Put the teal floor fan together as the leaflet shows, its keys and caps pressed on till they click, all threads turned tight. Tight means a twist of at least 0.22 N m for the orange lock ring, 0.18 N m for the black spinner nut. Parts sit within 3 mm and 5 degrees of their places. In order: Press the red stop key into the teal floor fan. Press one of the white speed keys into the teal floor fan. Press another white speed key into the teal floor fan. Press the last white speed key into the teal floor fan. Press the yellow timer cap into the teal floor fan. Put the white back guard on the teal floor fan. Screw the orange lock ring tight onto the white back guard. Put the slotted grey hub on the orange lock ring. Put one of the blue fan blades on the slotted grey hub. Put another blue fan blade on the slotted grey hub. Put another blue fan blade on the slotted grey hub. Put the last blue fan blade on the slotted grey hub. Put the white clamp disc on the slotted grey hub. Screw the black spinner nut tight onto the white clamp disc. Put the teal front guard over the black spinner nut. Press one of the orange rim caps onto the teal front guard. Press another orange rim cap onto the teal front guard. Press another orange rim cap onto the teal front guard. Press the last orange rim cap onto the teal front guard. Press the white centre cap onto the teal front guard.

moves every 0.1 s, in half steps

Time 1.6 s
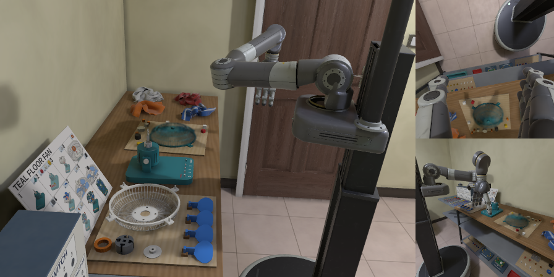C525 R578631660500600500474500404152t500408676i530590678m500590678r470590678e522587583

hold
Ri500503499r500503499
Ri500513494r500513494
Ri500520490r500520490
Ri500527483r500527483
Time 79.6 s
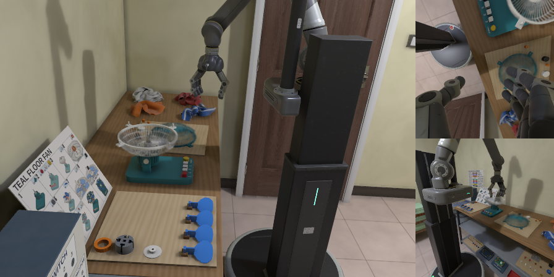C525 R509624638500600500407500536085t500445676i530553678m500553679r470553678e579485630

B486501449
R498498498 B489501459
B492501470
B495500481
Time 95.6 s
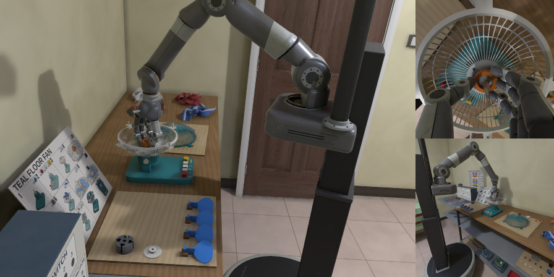C525 R448662588495600502442495582044t500468675i530520676m500535679r470518676e511520560

R497502499500610500500
R497502499502610499500
R498502501502610499500
R498502501500610500500
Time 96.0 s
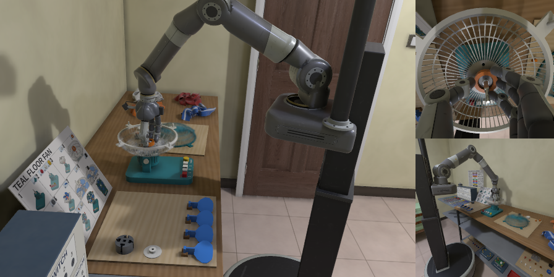C525 R447662588499600505524496597044t500468675i530520676m500535679r470518676e508525547

R498502501500610500500
R498502501502610499500
R499502503502610499500
R499502503500610500500
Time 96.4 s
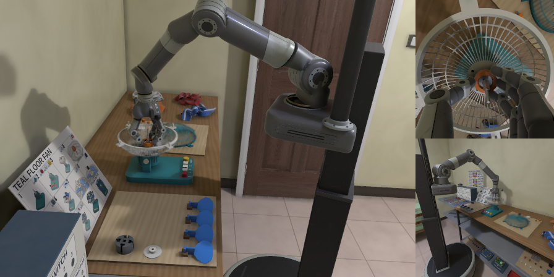C525 R447662589503600504589495545044t500468675i530520676m500535679r470518676e504532536

R499502503500610500500
R499502503500606500500
R499502503500586500500
R499502503500562500500
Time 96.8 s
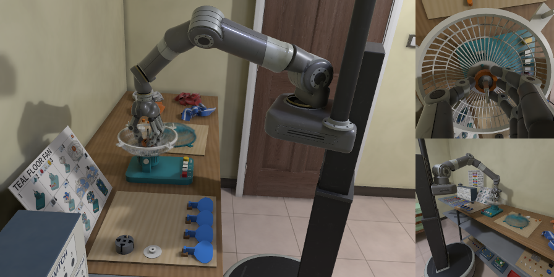C525 R446663589505600500595496469044t500468675i530520676m500535679r470518676e502540531

R500502500500532500500
hold
R500502500499500498500
hold
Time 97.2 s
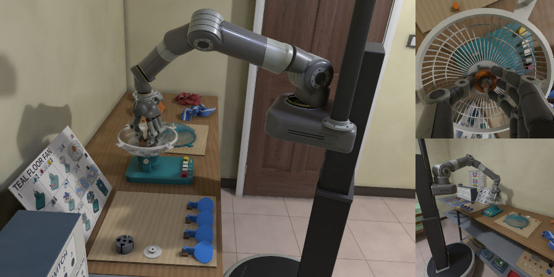C525 R447663589505600500590495456044t500468675i530520676m500535679r470518676e502541530

hold
R500500500t500517495i500494498m500481495r500496499
R500498500t500506499i500498500m500494499r500499500
Rt500499500i500501500m500501500r500501500
R500496500500496500500t500498500i500502500m500502500r500502500
R499496498500474500500t500497500i500503500m500503500r500503500
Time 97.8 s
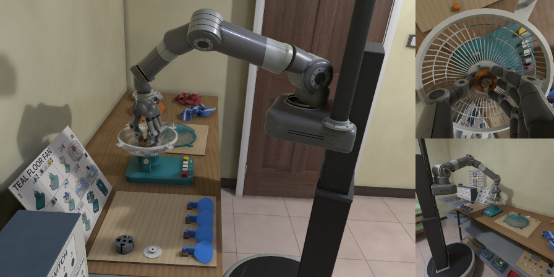C525 R446662589505600500590495457048t500466676i530522676m500537679r470520676e502541530

R499496498500446500500t500496500i500504500m500504500r500504500
R501498497500420500500t500491500i500515501m500507499r500515501
R504500498500400500500t500493500i500516501m500504499r500515501
R504500498500390500500t500496500i500511501m500501499r500512501
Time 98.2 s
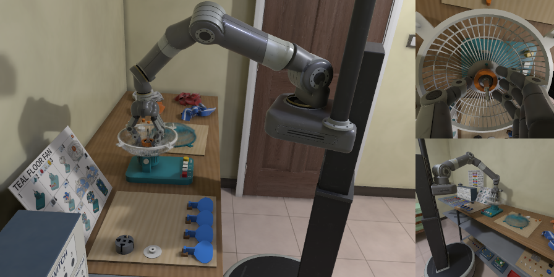C525 R447662589505600503599495514060t500459676i530534677m500543679r470532677e503535534

R501498497500390500500t500499500m500497500r500506501
R502498499501390502500t500501500m500496500r500503501
R504500500500390500500
R504500500500390500500r500501500
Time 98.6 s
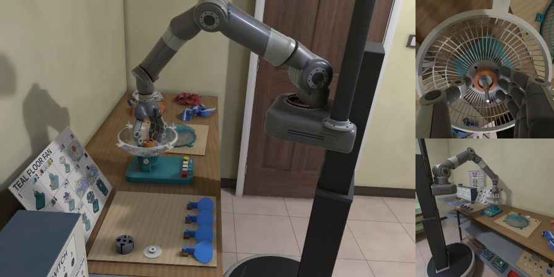C525 R447662588501600506554495584058t500459676i530538678m500540678r470538678e506527542

R503500501500392500500
R503498501500392500500
R504498500500390500500
R503498501498390501500
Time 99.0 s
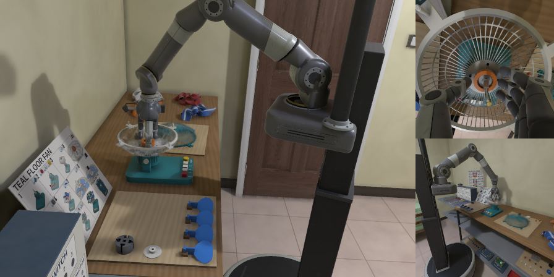C525 R448662588496600505471494596057t500459676i530538678m500539678r470538678e510521553

R502500504498390501500
R503500505500392500500
R502500504500392500500
R501500502500390500500
